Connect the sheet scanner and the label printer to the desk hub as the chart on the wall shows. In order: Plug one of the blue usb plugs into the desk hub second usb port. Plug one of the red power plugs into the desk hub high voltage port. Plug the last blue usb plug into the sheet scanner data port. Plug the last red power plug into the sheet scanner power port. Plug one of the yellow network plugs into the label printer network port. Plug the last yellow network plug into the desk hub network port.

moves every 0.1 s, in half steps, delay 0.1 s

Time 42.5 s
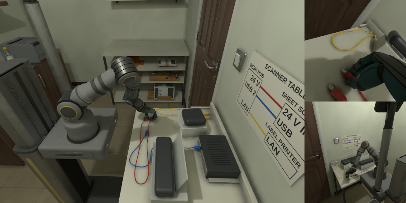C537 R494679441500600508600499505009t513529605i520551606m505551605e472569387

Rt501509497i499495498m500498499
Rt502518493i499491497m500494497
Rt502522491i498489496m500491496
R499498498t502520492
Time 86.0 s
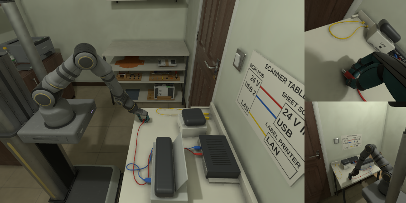C537 R482679437502600508599499487010t513529605i521550606m505551605e430562409

Rt500501499m500495500
Rt500509497i499495498m500498499
Rt501518495i498491498m500496498
Rt502525491i497488497m499493496
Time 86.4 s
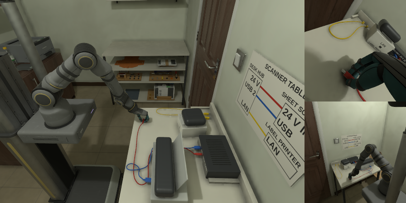C537 R482679437502600508599499487007t512529605i521549606m506550605e430562409

Rt503524490i497487495m499491495
R500494500m499490495
R502484499e491490494
R501470497
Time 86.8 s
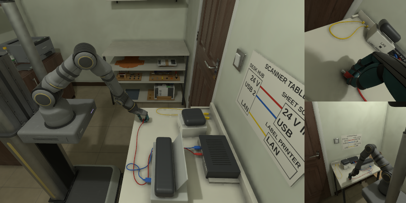C537 R482678437501600508599500487006t512531605i520549606m505550605e429561409

R501458497
R499454498
R500458500
R500472500
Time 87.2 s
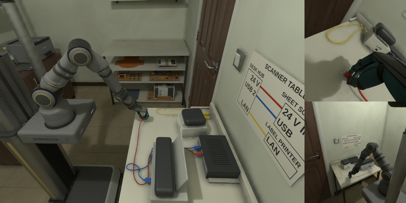C537 R482671437501600508599500487006t512531605i520549606m505550605e424556409

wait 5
R501500497
hold
hold
hold
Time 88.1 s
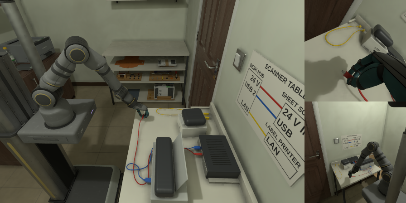C537 R482669437501600508599500487006t512531605i520549606m505550605e423555409

R500492488500506500500
R500488477501512497500
R497486462500520496500
R497490450500526493500
